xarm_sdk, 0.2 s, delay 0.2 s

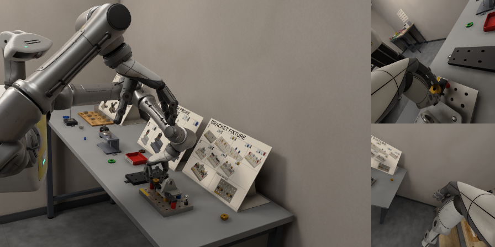R 400 -397 541, 0 0 -100, 100 0 0, 104, tips 9 -10 133, 25 112 135, 7 113 135, -11 113 131. L 549 203 76, 0 -1 -100, 96 -28 0, 20, tips 15 -31 134, 26 -68 135, 6 -67 134, -11 -47 60. Base. Camera 275 -1263 815, 24 92 -31, 97 -23 7
right.set_servo_cartesian([399.7, -396.7, 540.7, -179.8, -0.1, 90.0])
right.set_gripper_position(850)
right.move_thumb(8.8, -10.0, 133.1)
right.move_index(24.9, 112.3, 134.9)
right.move_middle(6.5, 112.7, 135.3)
right.move_ring(-11.4, 113.1, 131.3)
left.set_servo_cartesian([549.3, 203.4, 76.2, 179.9, 0.4, 73.7])
left.set_gripper_position(164)
left.move_thumb(15.4, -31.3, 133.8)
left.move_index(26.2, -68.4, 134.8)
left.move_middle(6.0, -66.7, 134.2)
left.move_ring(-11.0, -46.6, 60.5)
base.move(0.0, 0.0, 0.0)

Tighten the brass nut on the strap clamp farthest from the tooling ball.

right.set_servo_cartesian([399.4, -397.0, 540.7, -179.8, -0.1, 90.0])
right.move_thumb(8.8, -9.9, 133.1)
left.set_servo_cartesian([548.8, 205.1, 76.7, 179.7, -0.1, 61.2])
left.set_gripper_position(42)
left.move_thumb(16.4, -62.3, 121.8)
left.move_index(23.3, -53.9, 130.0)
left.move_middle(6.0, -56.6, 130.2)
left.move_ring(-11.0, -46.1, 60.4)
base.move(0.1, -0.1, 0.0)
